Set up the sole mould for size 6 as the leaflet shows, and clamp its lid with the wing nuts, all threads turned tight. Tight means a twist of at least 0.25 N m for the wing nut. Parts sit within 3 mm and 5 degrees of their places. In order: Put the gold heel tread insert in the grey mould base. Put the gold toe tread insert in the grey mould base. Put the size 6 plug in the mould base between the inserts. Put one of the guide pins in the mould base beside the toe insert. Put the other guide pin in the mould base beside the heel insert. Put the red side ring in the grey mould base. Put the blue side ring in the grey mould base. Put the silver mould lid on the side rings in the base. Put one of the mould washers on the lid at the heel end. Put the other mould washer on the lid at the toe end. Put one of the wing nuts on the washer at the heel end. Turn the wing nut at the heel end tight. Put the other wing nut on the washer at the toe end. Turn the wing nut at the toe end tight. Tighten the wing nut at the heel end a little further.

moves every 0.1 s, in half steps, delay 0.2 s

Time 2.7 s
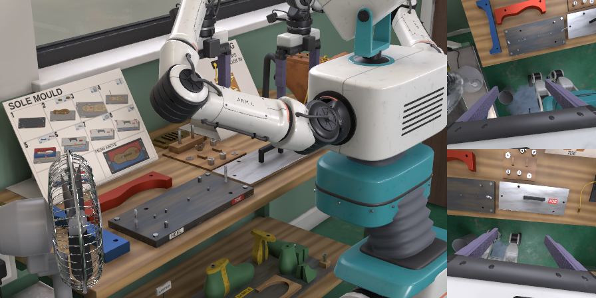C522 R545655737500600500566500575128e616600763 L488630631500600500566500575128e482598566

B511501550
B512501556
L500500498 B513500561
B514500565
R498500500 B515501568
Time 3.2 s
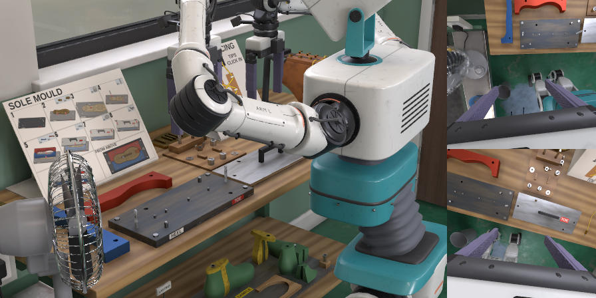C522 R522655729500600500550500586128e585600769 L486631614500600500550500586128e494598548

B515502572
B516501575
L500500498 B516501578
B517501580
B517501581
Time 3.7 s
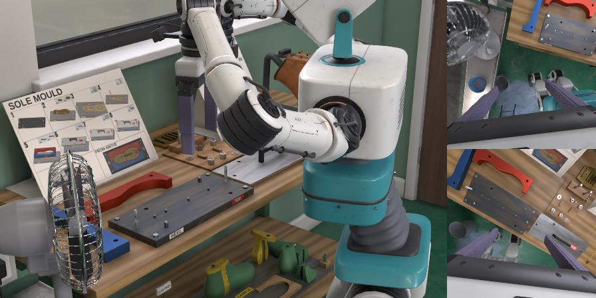C522 R489655708500600500521500598128e541600766 L491630587500600500521500598128e516598528

R500500498 B517501581
B518502582
B518502582
B517501581
B516501579
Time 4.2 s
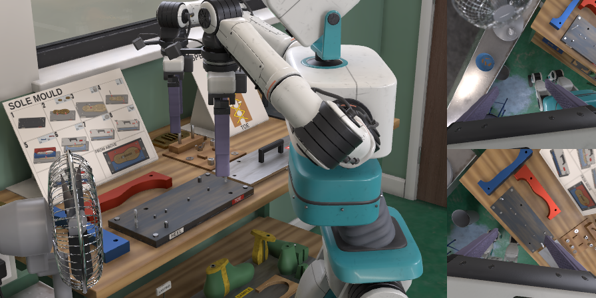C522 R466655680500600500492500600128e495600748 L502631564500600500492500600128e546598514

B516501577
B516501574
B516501572
B515501568
B514501564
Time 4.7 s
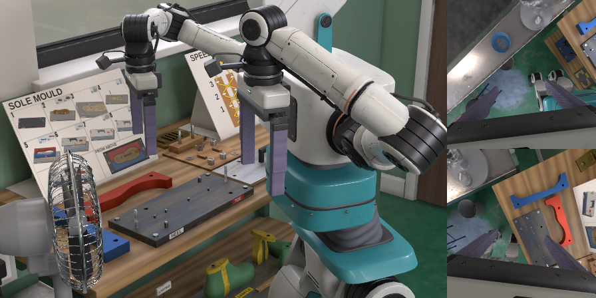C522 R452655645500600500463500593128e459600719 L520631546500600500463500593128e577598511

B512501560
B511501555
B511500550
R500500502 B510500544
L498500502 B508500538
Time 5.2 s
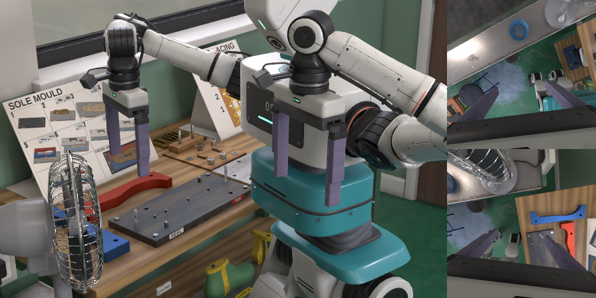C522 R448655617500600500443500582128e439600690 L537631535500600500443500582128e601598515

B506500532
L500500500 B505500526
B504500519
B503500512
R500500502 L498500502 B502500506
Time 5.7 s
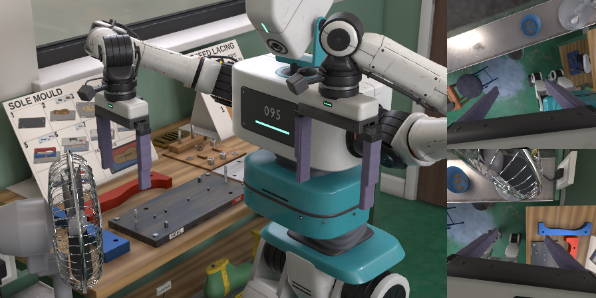C522 R449655602500600500434500575128e431600675 L547631532500600500433500575128e612598518

hold
hold
hold
hold
R488506510500504500492
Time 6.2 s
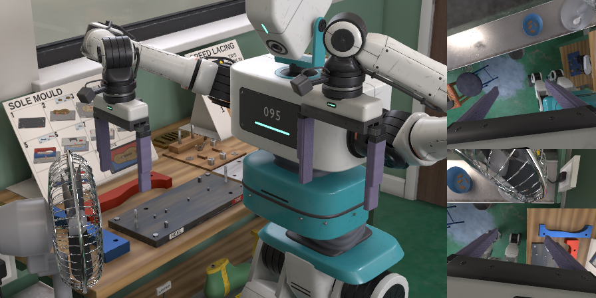C522 R449655602500600500433500574128e430600673 L547631532500600500433500574128e612598519

R472514523500508502474
R454524541497514503500
R441530553495522505465
R434534559494528507500
R429536560496532509500
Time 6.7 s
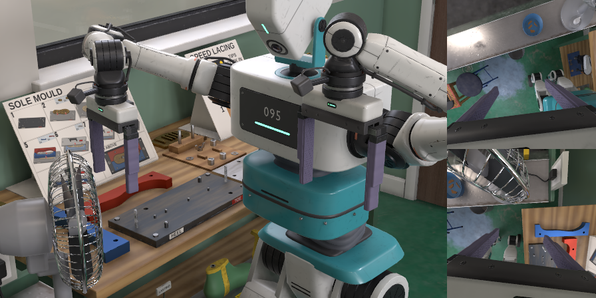C522 R437661611497600497444500583093e429605684 L547631532500600500433500574128e613598519

R432534559496534509500e512524566
R437532556498534510500e513520560
R439530554498534510500
R439530552498534510500
R439530552498534510500
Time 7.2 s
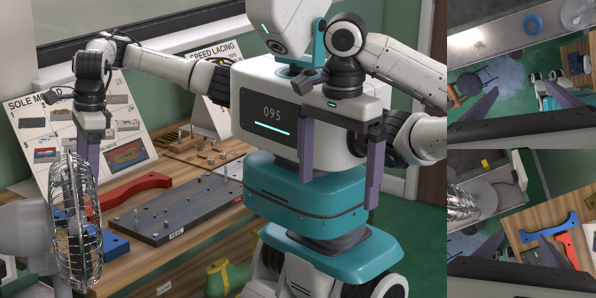C522 R421669626488599496471500596093e432613703 L547631532500600500433500574128e613598519

R441528553500534510500
R441528553499534512500
R441528553501534513500
R441528555502534511500
R438530556502534511500
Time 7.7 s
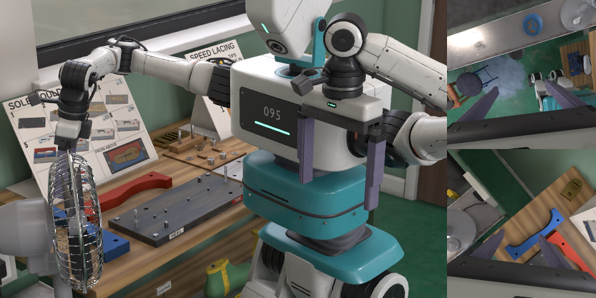C522 R404677641478597501504500600093e436619713 L547631532500600500433500574128e613598519

R433532561502534511500
R430534565502534511500
R430536567504530509500
R430538568504526509500
R428536566503520507500
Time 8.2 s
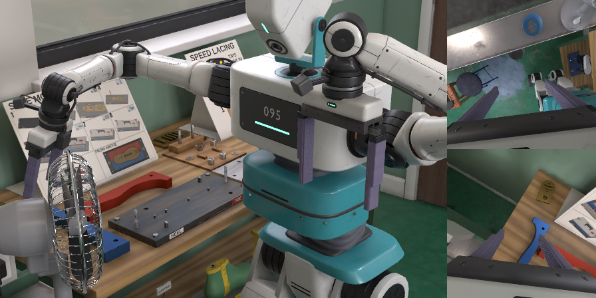C522 R385687658471595511535499594093e439623717 L547631532500600500433500574128e613598519

R428536566501510504500e505502505
R428536566500504502500e503500503
R429536564
R427538564
R429536562
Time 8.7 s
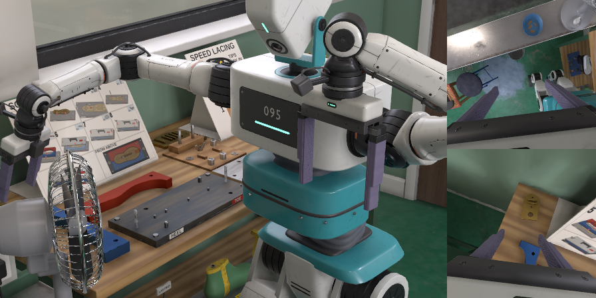C522 R363698679470594515545500589093e439625718 L547631532500600500433500574128e613598519

R437532556
R445528547
R458520532
R473512519
R488504508
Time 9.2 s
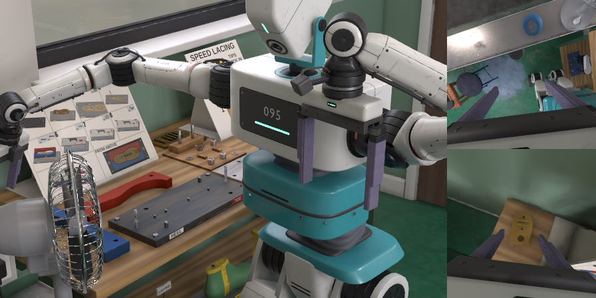C522 R349706692470594515545500589093e436627713 L547631532500600500433500574128e613598519

R496500501
hold
hold
R496516501
R489530504500498500500
R485534503
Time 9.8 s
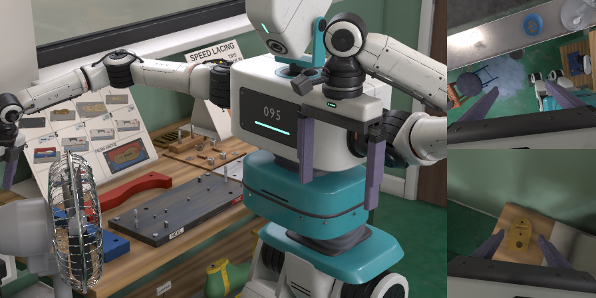C522 R347708693470594515545500589093e435627711 L547631532500600500433500574128e613598519

R487532503
R491526504
R495518503
R498510502
hold
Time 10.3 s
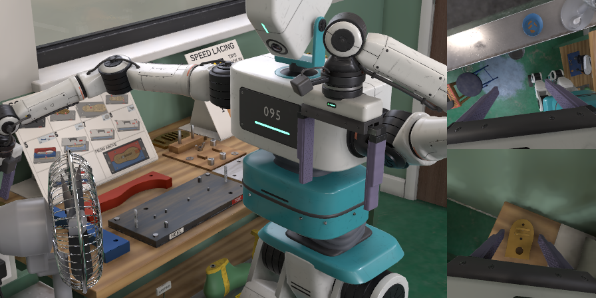C522 R344715694470594515544500590093e433630707 L547631532500600500433500574128e613598519

hold
R500498500500500500460
R500500500500500500460
R500500500500500500460
hold
R500500500500500500460
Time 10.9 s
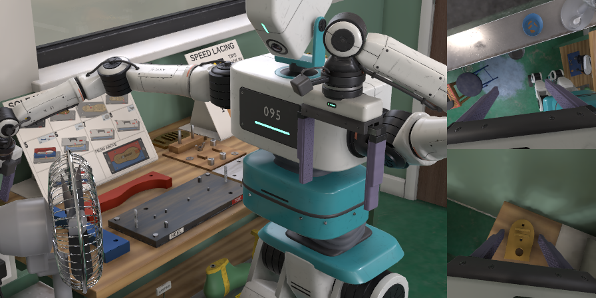C522 R344716694470594515544500590077e433630707 L547631532500600500433500574128e613598519

R500500500500500500490
R500500500500500500490
R500500500500500500490
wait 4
R500488500500502500500
R502478498500506500500
R513468487500520502500
R528464475500536502500e498478498 Le502500500
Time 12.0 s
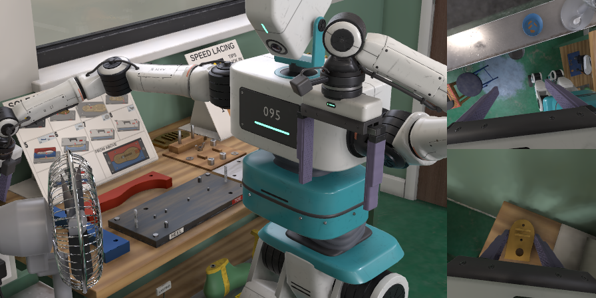C522 R344714694470594516548500588070e433630707 L547631532500600500433500574128e612598519

R541466464500550500500
R548470457500562500500
R548478457500568500500
R545482461500568500500
R545486463500568500500
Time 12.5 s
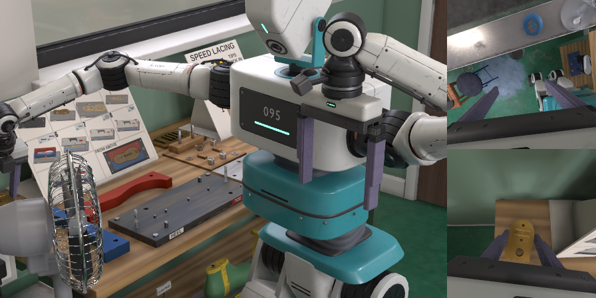C522 R355707684481594528583500555070e431626702 L547631532500600500433500574128e613598519

R545486463500568500500
R543488464500568500500
R540488466500570500500
R540488466500570500500
R539488463500568500500
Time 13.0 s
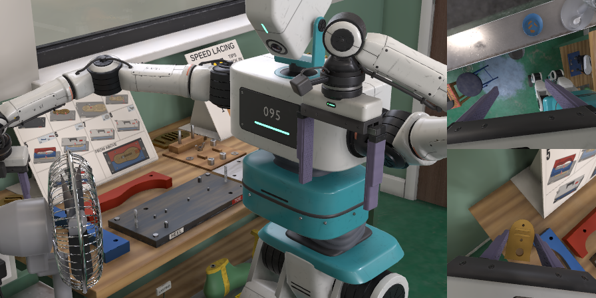C522 R367704674503594534600500491070e427626691 L547631532500600500433500574128e613598519

R539490463500568502500
R537490463500568502500e498496481
R537490463500568500500
R535488461500568500500
R537490463500568500500
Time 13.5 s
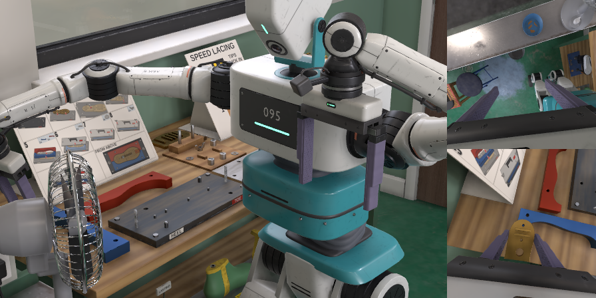C522 R378702664523594524573500431070e426626685 L547631532500600500433500574128e612598519

R535492463500568500500
R533492460500568500500
R533490460500570500500
R533490460500570500500
R534490458500568500500
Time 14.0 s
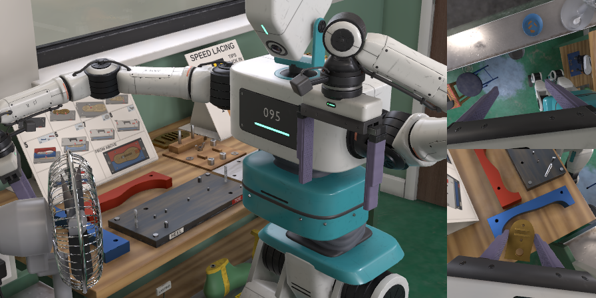C522 R388701652534594503507500400070e427626691 L547631532500600500433500574128e612598519

R534490458500568500500
R534490458500570500500e514492546
R534492456498570500500e516494547
R535492454498568500500e519498545
R537494453500568498500e518500539
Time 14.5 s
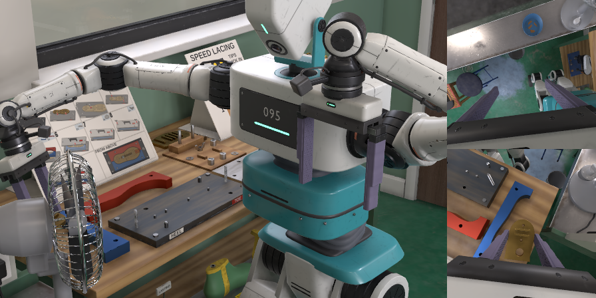C522 R397699642528594483449500414070e431625704 L547631532500600500433500574128e613598519

R538494449500568498500e517496533
R540500449500564500500
R539504453498556500500
R528508467498542498500
R516512481500526498500
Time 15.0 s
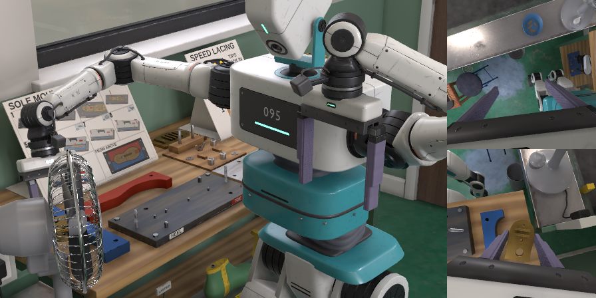C522 R407700628513594469409499459070e436625713 L547631532500600500433500574128e613598519

R506508491500512498500
hold
hold
hold
B500500499
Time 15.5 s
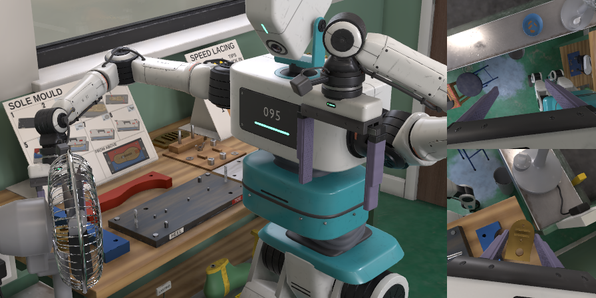C522 R409702625510594468404500471070e436626713 L547631532500600500433500574128e613598519

R502496500 B499500494
B496500485
B493500474
B490500463
R499496504 L500500502 B488501453
B486501445
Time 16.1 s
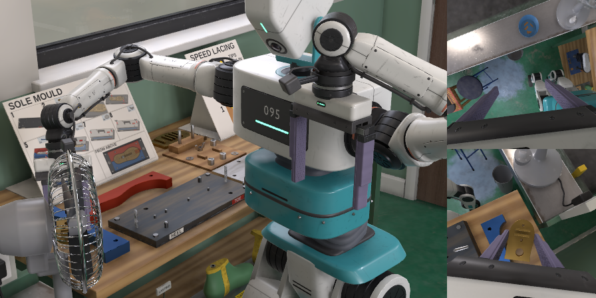C522 R411702638508594467402500478070e444626724 L541631534500600500439500579128e605598516

L500500500 B485501438
B483501432
R502496502 B482501427
B481501425
B481501424
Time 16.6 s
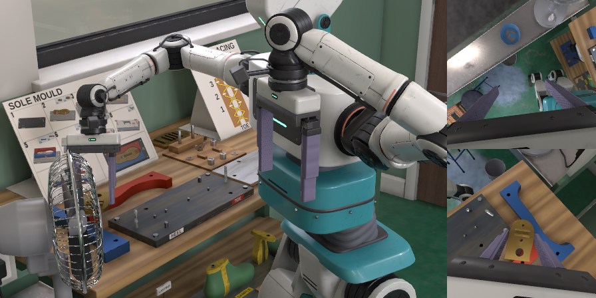C522 R423702679499594466400500503070e476626753 L523631545500600500460500592128e581598512

L500500500 B481501425
B482502427
B482502431
B484501436
L502500498 B486500443
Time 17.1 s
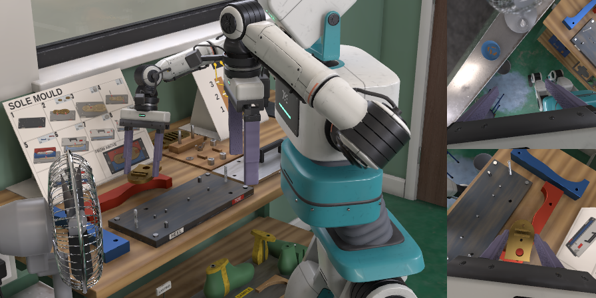C522 R449702720490594468405500531070e521626776 L506631564500600500488500599128e552597515

B488500450
R498496498 L500500498 B490501459
B492501470
R498496498 B495500481
L500500498 B498500491
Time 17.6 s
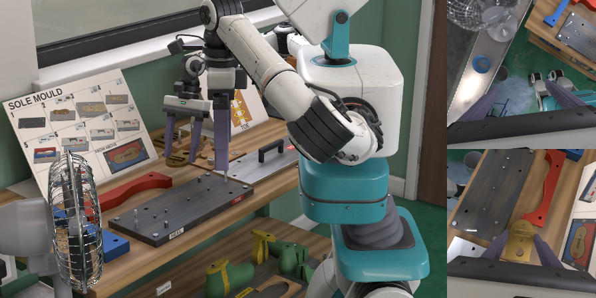C522 R471702741484594470412500548070e552626783 L499631577500600500507500600128e536598521

R498498500 L500500498 B503500490
R498496498 B510499476
R500498500 B516499459
R501500504 B519499449
L500500502 B519499449
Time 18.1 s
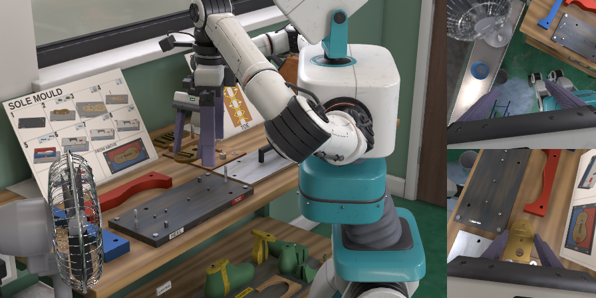C522 R475702750482594472416500555070e559626785 L490631584500600500515500599128e522598525

B515500460
B508500479
R500494498
R499494496
R498494498 L503500497
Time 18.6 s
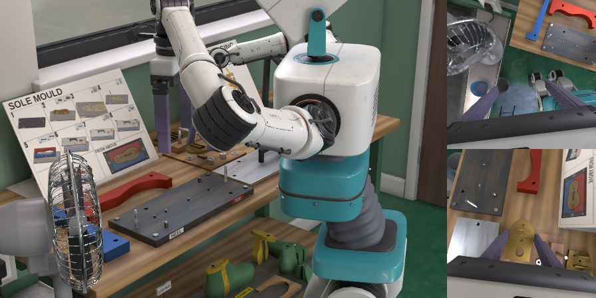C522 R481702763478594474423500564070e570626788 L477631596500600500526500596128e501598534

R500496500
L500500500
hold
hold
R500496498500498500500
R500496484500482500500
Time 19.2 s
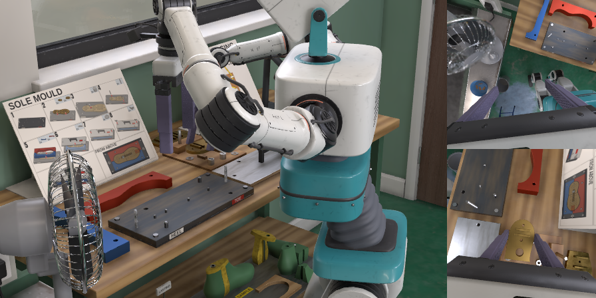C522 R481702762478594474423500564070e570626788 L477631596500600500526500597128e502598534

R497496469500464500500
R495496456500448500500
R494494452500436500500
R494494452500432500500
R497496456500430502500
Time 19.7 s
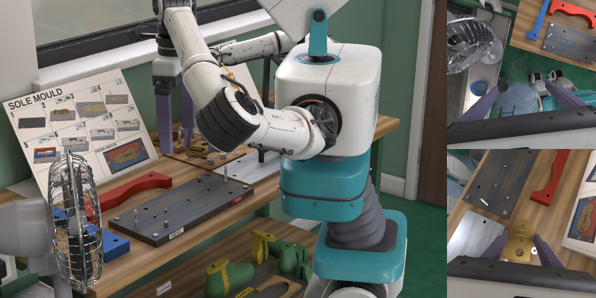C522 R480702752493594467403501524070e560625787 L477631596500600500526500597128e502598534

R498496461500430502500
R498494465500430502500e437496480
R499496467500430500500e434490475
R499496469502430500500
R498494471502430502500
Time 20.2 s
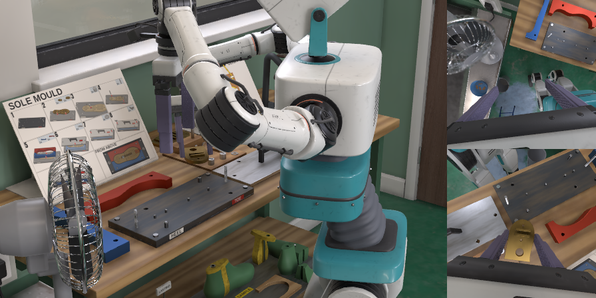C522 R480702741515594469410501456070e543625782 L477631596500600500526500597128e502598534

R498496471500430502500
R495496474500430500500
R495496474500430500500
R495496474500430500500
R497496477500430500500
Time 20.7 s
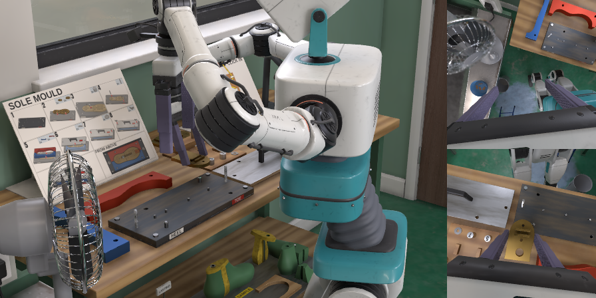C522 R479701734530594484452500412070e528625773 L477631596500600500526500597128e502598534

R495496478500430500500
R493496478498430500500
R493496478498430500500
R493496478500430500500e473490472
R491496477500430502500e475484472
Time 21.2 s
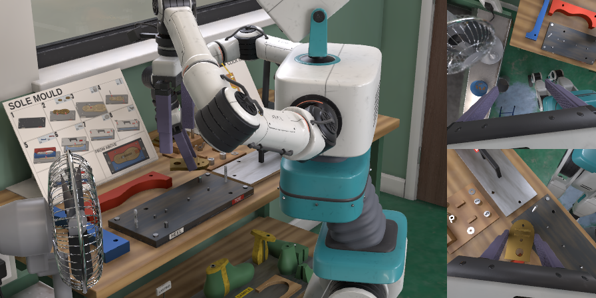C522 R477701728534594506519500402070e517624764 L477631596500600500526500597128e502598534

R491496477498430500500
R491494477500430500500
R489494477500430500500
R489496475500430500500
R487496477500432500500
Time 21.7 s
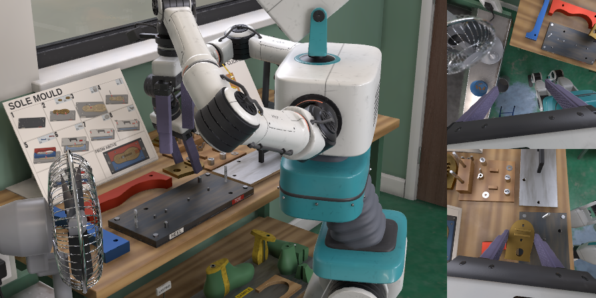C522 R474701721520594528582500442070e511622757 L477631596500600500526500597128e502598534

R487496475498430500500
R488496473498430500500
R486496472500430500500
R486496470500430500500
R486496468500430500500e500486498
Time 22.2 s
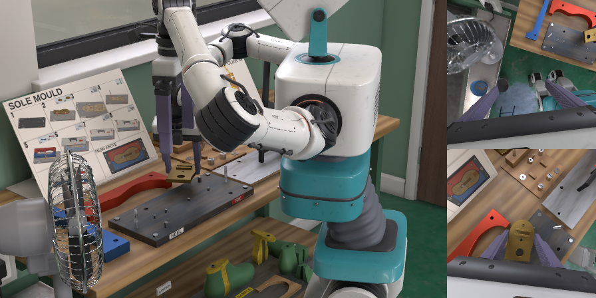C522 R471701715500594534600500501070e510620754 L477631596500600500526500597128e502598534

R486496468500430500500e503486503
R489496467500430498500e503490503
R489496467500432498500e505492505
R487498464498432500500e508494510
R488498462498430500500e510496512
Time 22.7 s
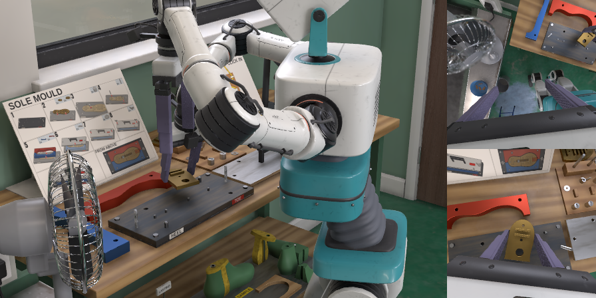C522 R467701706479594526577499564070e510617755 L477631596500600500526500597128e502598534

R490498463500430500500e510496512
R490496463500430500500e510496510
R491498459500430500500e510498512
R493498457500430500500e508500510
R493498457500428500500e507502508
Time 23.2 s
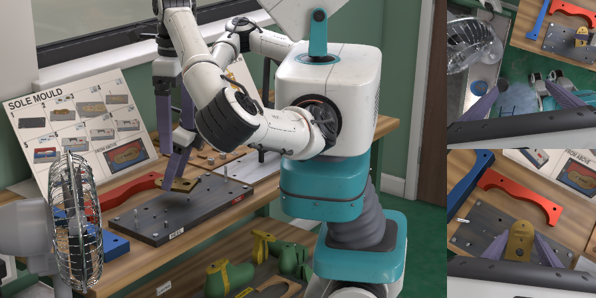C522 R464701695467594506519500598070e513617758 L477631596500600500526500597128e502598534

R493500456500428500500e505504507
R492502453500430502500e498502498
R492504451500430502500
R495506450500432500500
R494510454500438500500
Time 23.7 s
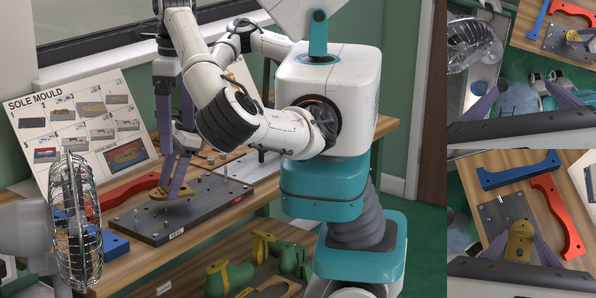C522 R462703682471594484452500588070e513618758 L477631596500600500526500597128e502598534

R495516468500456502500
R500518484500474502500
R501510494500488502500
R500500498500496500500
hold
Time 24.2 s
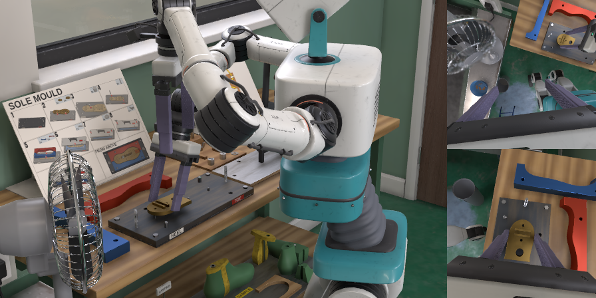C522 R461707675478594474423500564070e510623755 L477631596500600500526500597128e502598534

hold
R498496500
R497498497
R498502498
R500504500
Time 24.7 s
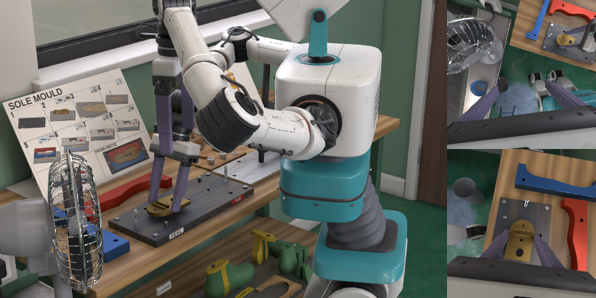C522 R460707674479594474423500564070e510623755 L477631596500600500526500597128e502598534

R502504500
R502504500
R500506500
R500506500
R500504500
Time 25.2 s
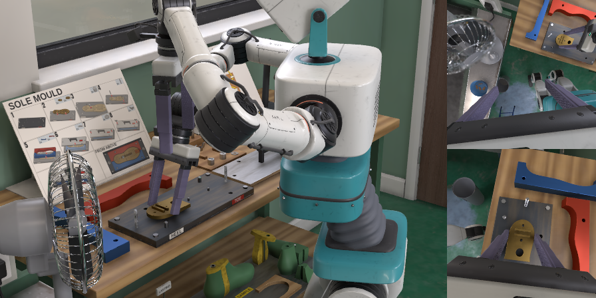C522 R460710674479594474423500564070e510624755 L477631596500600500526500597128e502598534

R500504500
hold
hold
R500502500500500500510
hold
hold
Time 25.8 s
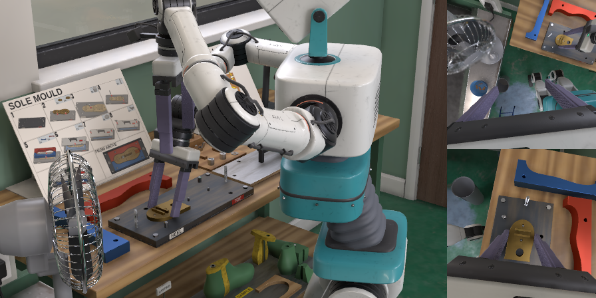C522 R460711674478594474423500564070e509625754 L477631596500600500526500597128e502598534

hold
hold
hold
R503496503
R505486505
R506474510500502500500
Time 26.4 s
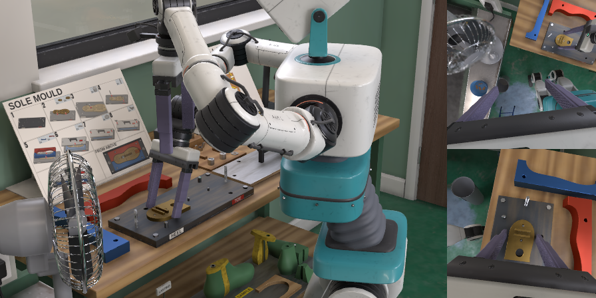C522 R461711674478594474423500564080e510625755 L477631596500600500526500597128e502598534

R507468516
R507466534500506500493
R507468559500514500500
R504472583500520500488e550480552
R503476597500524500500e561478557
